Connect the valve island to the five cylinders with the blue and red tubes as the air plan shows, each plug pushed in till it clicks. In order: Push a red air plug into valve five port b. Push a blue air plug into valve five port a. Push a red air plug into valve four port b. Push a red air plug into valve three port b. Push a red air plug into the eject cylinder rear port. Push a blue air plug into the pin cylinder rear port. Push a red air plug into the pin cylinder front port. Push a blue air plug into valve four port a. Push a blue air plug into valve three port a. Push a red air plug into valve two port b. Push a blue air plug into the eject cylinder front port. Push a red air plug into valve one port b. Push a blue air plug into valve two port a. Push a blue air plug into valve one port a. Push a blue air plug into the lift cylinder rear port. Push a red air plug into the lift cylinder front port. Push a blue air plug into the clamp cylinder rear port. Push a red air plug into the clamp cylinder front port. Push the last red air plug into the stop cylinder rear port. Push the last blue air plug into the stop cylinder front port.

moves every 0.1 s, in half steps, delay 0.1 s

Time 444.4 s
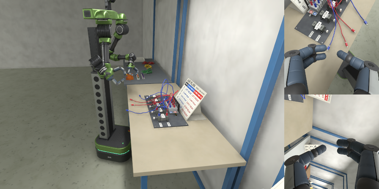C523 R471583523598516494517409539024t500479630i512520630m488520631e417601607 L477633697540580454417510446024t500521629i512480631m488480631e391588767

B500509493
B501510493
B501511493
B500511492
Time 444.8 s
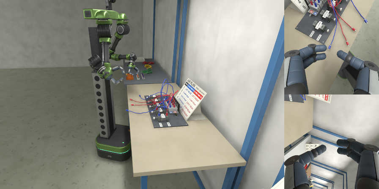C523 R468582527598516492518409538024t500479630i512520630m488520631e416601611 L479633700539580453416510447024t500521629i512480631m488480631e393588771

B500511492
B500510492
B501510493
B501511493
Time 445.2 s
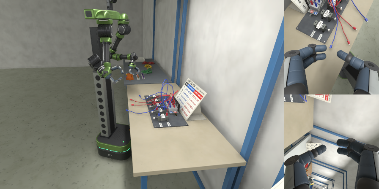C523 R465582530598516490519409538024t500479630i512520630m488520631e415601616 L480634703537580453414510450024t500521629i512480631m488480631e396588776

B500511492
B500510492
B500509493
B500509494
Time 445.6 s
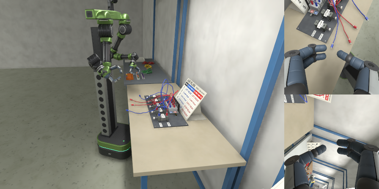C523 R463582533598516488520409537024t500479630i512520630m488520631e415601620 L481634706536580452413510451024t500521629i512480631m488480631e400588781

B500509494
B501508494
B501507495
B500507495
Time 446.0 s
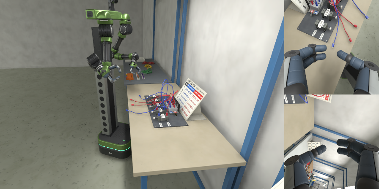C523 R461582536598516486521409537024t500479630i512520630m488520631e414601624 L483633708535580451412510453024t500521629i512480631m488480631e402588784

B500506496
B500505496
B500504497
B500503498
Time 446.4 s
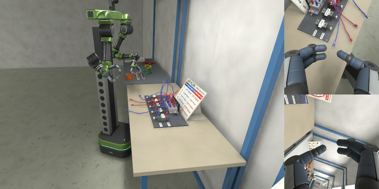C523 R460582537597516485521409537024t500479630i512520630m488520631e414601626 L483634710535580451412510454024t500521629i512480631m488480631e404588787

B500503498
hold
hold
hold
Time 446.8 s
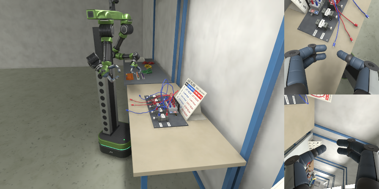C523 R459582538597516484521409537024t500479630i512520630m488520631e414601627 L484634710535580450411510455024t500521629i512480631m488480631e405588788

hold
hold
hold
hold
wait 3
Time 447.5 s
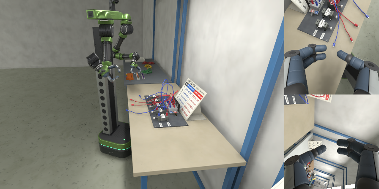C523 R459582538597516484521409537024t500479630i512520630m488520631e414601627 L484633710535580450411510455024t500521629i512480631m488480631e405588788

hold
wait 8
L506520492507502505500
L514542480513506510500
L522566465523508514500
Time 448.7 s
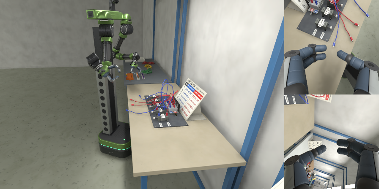C523 R459582538597516484521409537024t500479630i512520630m488520631e414601627 L484635709533581452411510455024t500521629i512480631m488480631e406589788

L529580454530510516500
L530588445534510518500
L527588442535510520500
L523588441537508518500
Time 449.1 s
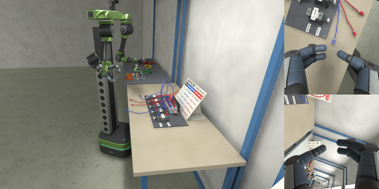C523 R459582538597516484521409537024t500479630i512520630m488520631e414601627 L489650701522592466408508462024t500521629i512480631m488480631e425599785

L520588443537508518500
L518588447536508517500
L516586454536510517500
L513580463531508515500
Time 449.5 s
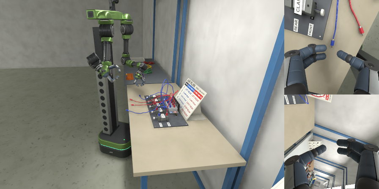C523 R459582538597516484521409537024t500479630i512520630m488520631e414601627 L492667691510599488405506469024t500521629i512480631m488480631e445606771

L509570474529508512500
L504554483522506510500
L501538492517504507500
L499522498
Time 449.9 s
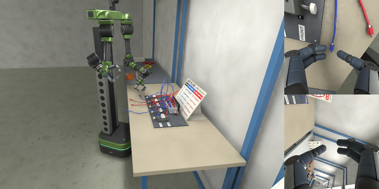C523 R459582538597517484521409537024t500479630i512520630m488520631e414602627 L494679686502600505404503474024t500521629i512480631m488480631e457606757

hold
L500502503500500500500
hold
hold
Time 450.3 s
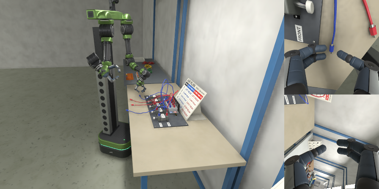C523 R459582538597516484521409537024t500479630i512520630m488520631e414602627 L494681686501600507403503474024t500521629i512480631m488480631e459606754

L498522501503500500500t500496500i500503500m500504500
L498546501504502499500t500498499i500502499m500502499
L498562501506502498500t500497500i500503500m500503500
L498564501504502499500t500498499i500502499m500502499
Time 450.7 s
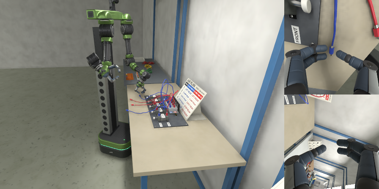C523 R459582538597516484521409537024t500479630i512520630m488520631e414602627 L494686686501600509403504475019t500519629i512482630m488482630e460606752

L498560501t500499500i500501500m500501500
L498550501502500499500t500498499i500502499m500502499
L498534501t500498501i500503501m500503501
L498518501t500496501i500504501m500504501
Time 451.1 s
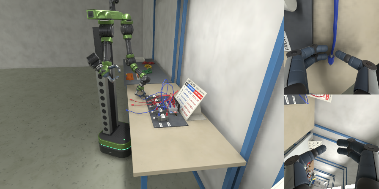C523 R459582538597516484521409537024t500479630i512520630m488520631e414602627 L494697686502599512403505476016t500517629i512484630m488484630e463605748

Lt500496501i500504501m500504501
L500504503t500496501i500505500m500505500
Lt500496501i500505500m500506500
Lt500496501i500505500m500506500
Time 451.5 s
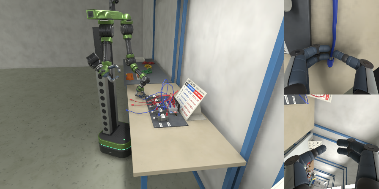C523 R459582538597516484521409537024t500479630i512520630m488520631e414602627 L494698686502599511403505476005t500511628i512489631m488489631e464605747

Lt500496501i500505500m500500499
Lt500501501i500506500m500499499
Lt500499500i500502499m500502499
Lt500497498i500503498m500506498
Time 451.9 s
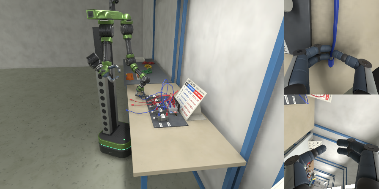C523 R459582538597516484521409537024t500479630i512520630m488520631e414602627 L494698686502599511403505476003t500511629i512492632m488489631e463605747

L498494504t500494497i500505497m500508497
L498480504t500492496i500506496m500508496
L500456503
L500442503t500495497i500505497m500505497
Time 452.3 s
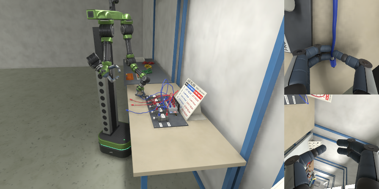C523 R459583538597516484521409537024t500479630i512520630m488520631e414602627 L494696686502599511403505476002t500510629i512491631m488492631e463605748

L498454504t500497498i500503498m500503498
Lt500496498i500504498m500504498
Lt500497498i500503498m500503498
hold
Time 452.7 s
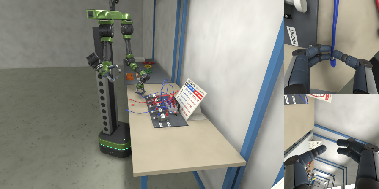C523 R459582538597516484521409537024t500479630i512520630m488520631e414602627 L494689686502599511403505475002t500511629i512491631m488492631e461606751

hold
hold
L503480503490498495500t500495498i500504498m500504498
L505460506480498489500t500493496i500506497m500505497
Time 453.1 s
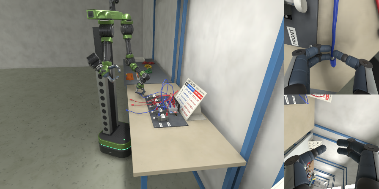C523 R459582538597516484521409537024t500479630i512520630m488520631e414602627 L494689686502599511403505475002t500511629i512491631m488492631e461605750

L509438513470496481500
L513424518465496478500t500493496m500506497
L518416524462496474500t500491495i500508496m500507496
L521414527462496474500t500490493i500509495m500508495
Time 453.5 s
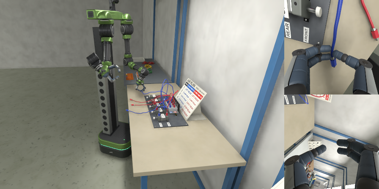C523 R459582538597516484521409537024t500479630i512520630m488520631e414602627 L496678687513599493405511472002t500511629i512491631m488493630e453606761

L525414532464494473500t500488493i500510495m500509495
L526416533464494473500t500487491i500510494m500510494
L529418533462494472500t500486490i500511493m500511493
L532422534461494473500m500511494
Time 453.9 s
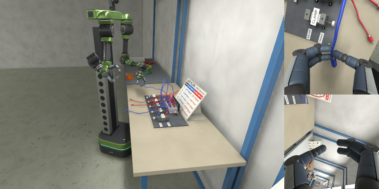C523 R459582538597516484521409537024t500479630i512520630m488520631e414601627 L501662692529591472408519465001t500510629i512492630m488493630e441605774

L536432530462494472500
L544446523462494472500t500487491i500511494
L552468511462494472500
L560488499461494473500t500488492i500510495m500510495
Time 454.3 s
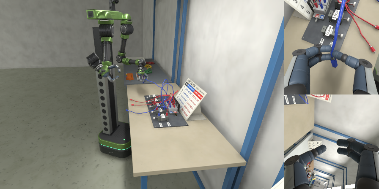C523 R459582538597516484521409537024t500479630i512520630m488520631e414601627 L508650696545576453413524457000t500510628i512492630m488493630e429601779

L563510488462494474500t500487491i500511494m500511494
L565528478462494474500
L563540469462494474500t500488492i500510494m500510494
L561546461461494473500t500487491i500511494m500511494
